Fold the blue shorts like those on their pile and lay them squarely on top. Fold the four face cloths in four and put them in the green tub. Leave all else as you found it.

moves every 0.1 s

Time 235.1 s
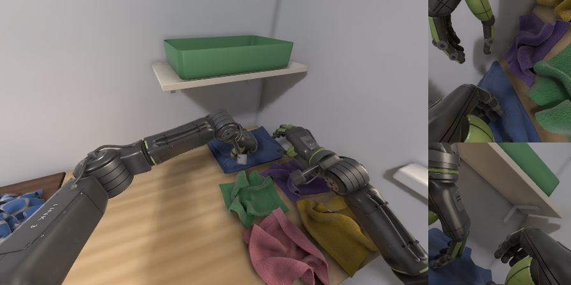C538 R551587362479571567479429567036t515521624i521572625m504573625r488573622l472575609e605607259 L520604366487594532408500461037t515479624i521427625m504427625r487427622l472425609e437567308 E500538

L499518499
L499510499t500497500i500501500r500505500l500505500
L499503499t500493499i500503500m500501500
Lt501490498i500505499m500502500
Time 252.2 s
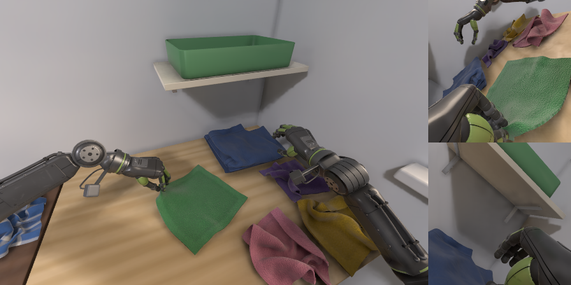C538 R551587362479571567478429567036t515521624i521572625m504573625r488573622l472575609e606607259 L453609332516598509405518476001t512464625i518447626m503448626r487453622l473451609e376573266 E500538

L505498508 B493501505
L506499510500501500500 B491502505
L507499511 B490502506
L507499512501501500500 B489502507
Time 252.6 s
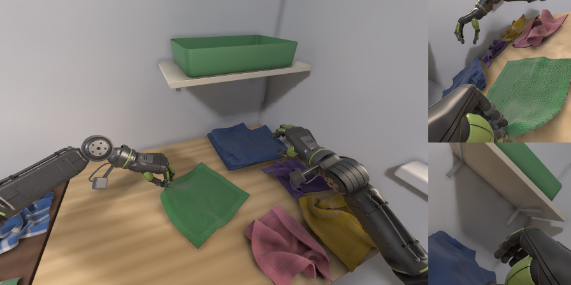C538 R551587362479571567478429567036t515521624i521572625m504573625r488573622l472575609e606607259 L456608336516598509404518477001t512464625i518447626m503448626r487453622l473451609e379575271 E500538

L508499514501502501500 B488502508
L510499515500502501500 B487502508
L511499515500502500500 B486502509
L511499516 B485502509
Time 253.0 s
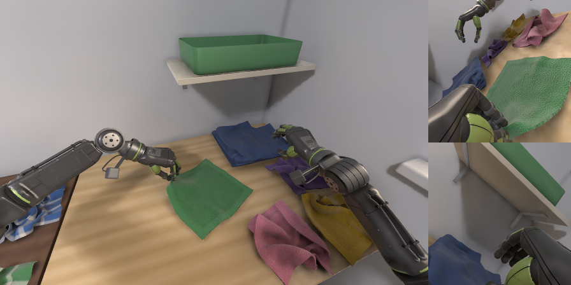C538 R551587362479571567478429567036t515521624i521572625m504573625r488573622l472575609e606607259 L460609343516598508404517480001t512464625i518447626m503448626r487453622l473451609e385576278 E500538

L511498517500502500500 B484503510
L511498518501502500500 B484503510
L511499517501502500500 B484503510
L512499518 B484502510
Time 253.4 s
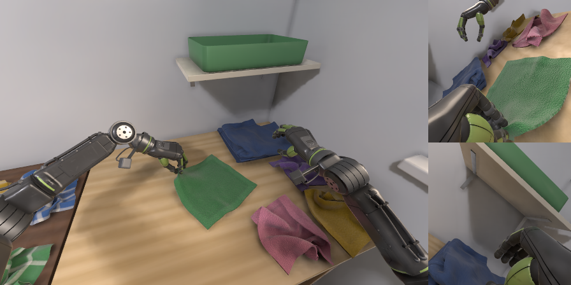C538 R551587362479571567478429567036t515521624i521572625m504573625r488573622l472575609e606607259 L464609351516598508403518483001t512464625i518447626m503448626r487453622l473451609e392577286 E500538

L513499518500502500500e519497517 B483502511
L513499517e519495517 B484503510
L512498517501502500500 B484503510
L511499517501502500500 B484502510
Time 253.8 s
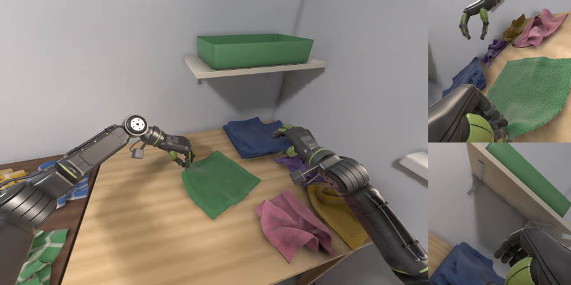C538 R551587362479571567479429567036t515521624i521572625m504573625r488573622l472575609e606607259 L470609359517598507403518486001t512464625i518447626m503448626r487453622l473451609e400576293 E500538

L512498516 B485502510
L512498514500501500500 B486503509
L510499514501502500500 B487502508
L509499513501502500500 B487502508
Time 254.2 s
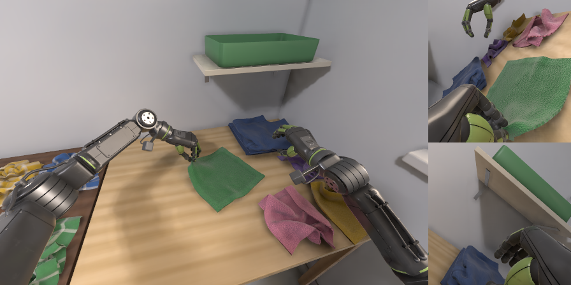C538 R551587362479571567478429567036t515521624i521572625m504573625r488573622l472575609e606607259 L474609367517598507402518489001t512464625i518447626m503448626r487453622l473451609e409575298 E500538

L510499511 B488502507
L509498510500501500500 B490502506
L507498509 B491501506
L506499508500501500500 B492501505
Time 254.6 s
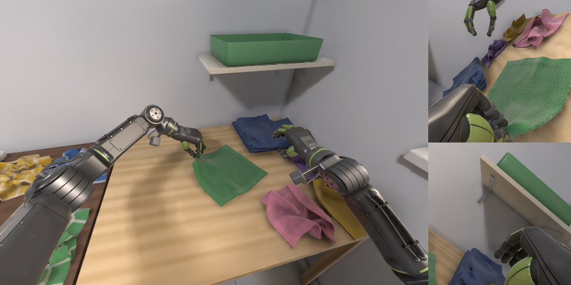C538 R551587362479571567478429567036t515521624i521572625m504573625r488573622l472575609e606607259 L478608372517598507402518490001t512464625i518447626m503448626r487453622l473451609e416573302 E500538

L504499506 B494501504
L503498504 B495501503
L502499503501500500500
B498500501
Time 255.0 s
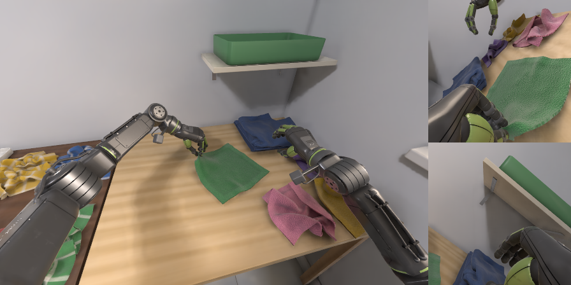C538 R551587362479571567479429567036t515521624i521572625m504573625r488573622l472575609e606607259 L480609374517598507402518492001t512464625i518447626m503448626r487453622l473451609e420572304 E500538

L500499500
hold
hold
hold
R499498499
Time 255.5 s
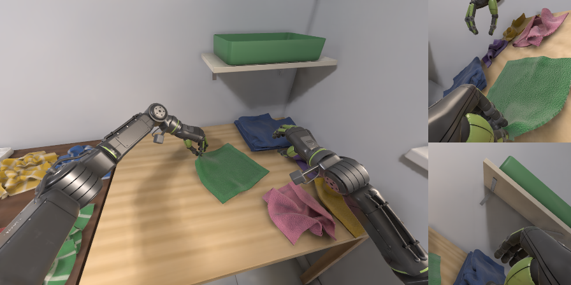C538 R551587362479571567479429567036t515521624i521572625m504573625r488573622l472575609e605607258 L480609374517598507402518492001t512464625i518447626m503448626r487453622l473451609e420572304 E500538

R499496499
R499493499e500494500 Le502497500
R500490499e500490499 Le502494499
R500487499e500487500 L500499499e503493499
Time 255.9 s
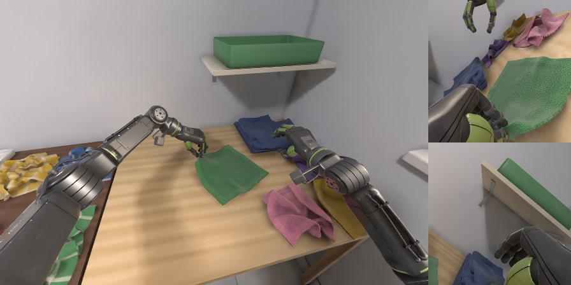C538 R551587362479571567479429567036t515521624i521572625m504573625r488573622l472575609e606608259 L480611374517598507402518491001t512464625i518447626m503448626r487453622l473451609e420574303 E500538

R499485499e499486500 Le503493499
R499482499e499484501 Le504491499
R499481499e500482500 L499500499e504489499
R499480499e500480500 Le505489499
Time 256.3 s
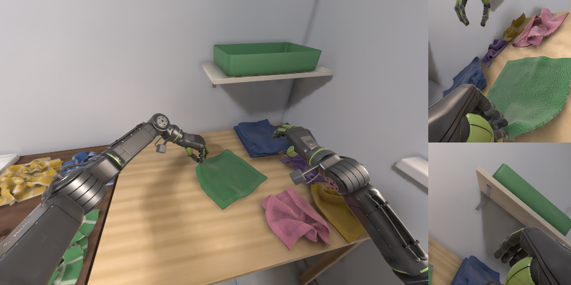C538 R551587362479571567479429567036t515521624i521572625m504573625r488573622l472575609e605608259 L480619374517598507402518492001t512464625i518447626m503448626r487453622l473451609e421578303 E500538

R499478499e500479500 Le505488499
R499478499e500479501 Le506488499
R499478499e500480501 Le507488499
R500479499e499480500 Le507488499
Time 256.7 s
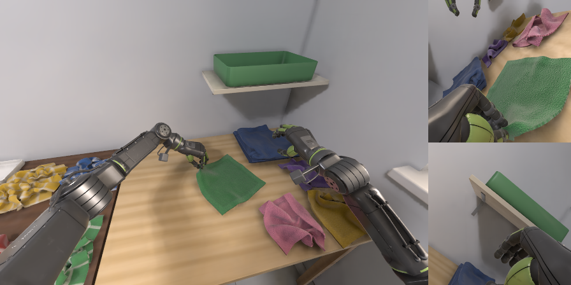C538 R551587362479571567478429567036t515521624i521572625m504573625r488573622l472575609e606608259 L480628374517598507402518492001t512464625i518447626m503448626r487453622l473451609e423581302 E500538

R500479499e499481500 L499498499e507487499
R499481499e499482500 Le508487499
R499484498e500484500 Le508489500
R499486498e500487501 L499498499e507490500
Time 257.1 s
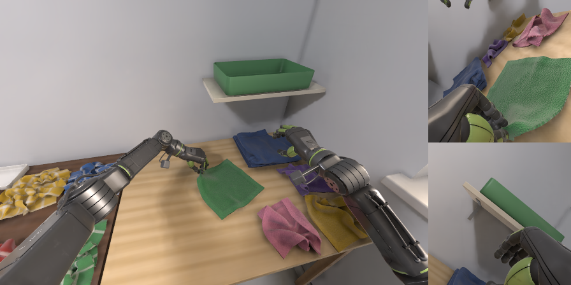C538 R551588362479571567478429567036t515521624i521572625m504573625r488573622l472575609e605608258 L480636374517598507402518492001t512464625i518447626m503448626r487453622l473451609e426584301 E500538

R499488499e500490501 Le505493500
R499491499e499492501
R499494499 L500498499
hold
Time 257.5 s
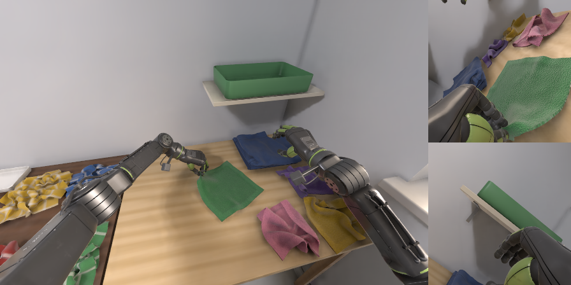C538 R551588362479571567479429567036t515521624i521572625m504573625r488573622l472575609e605607258 L480639374517598507402518492001t512464625i518447626m503448626r487453622l473451609e427584301 E500538

hold
hold
hold
E500501
E500513
